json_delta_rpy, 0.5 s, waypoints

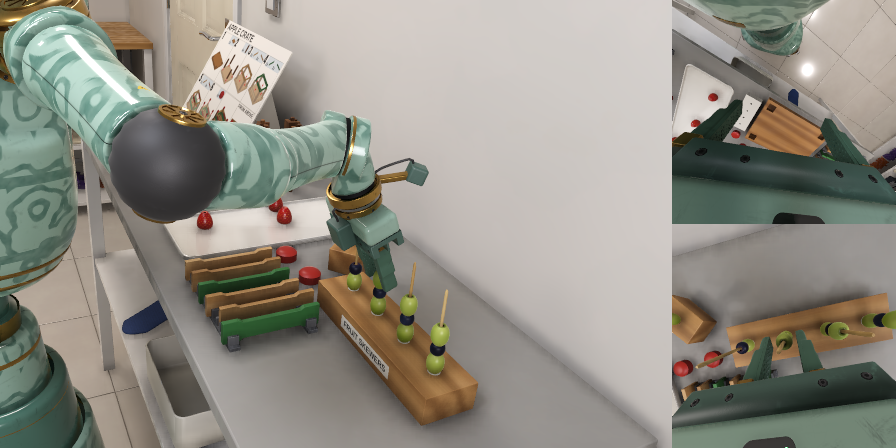R 354 -522 107, 36 -14 -92, -34 -94 1, 33. L 255 138 282, 0 0 -100, 0 100 0, 110. Base. Camera -282 -969 548, 69 58 -43, 67 -74 8

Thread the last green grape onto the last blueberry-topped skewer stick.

{"right": {"position": {"x": -1.9, "y": 51.3, "z": 68.7}, "rotation": {"roll": -0.2, "pitch": -0.8, "yaw": 0.0}}, "left": {"position": {"x": -0.1, "y": 0.2, "z": 0.0}}, "base": {"forward": -0.1, "left": 0.1, "turn_left": 0.0}}
